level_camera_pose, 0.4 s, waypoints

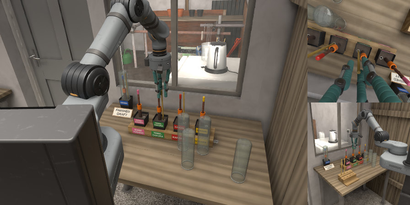R 14 483 954, 1 100 0, -76 1 -65, 24. Base. Camera 723, -3 48 87, 100 5 0
R503621489501600500424501435024 B500500500

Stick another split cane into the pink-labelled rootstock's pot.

R502611488501600500424501435024
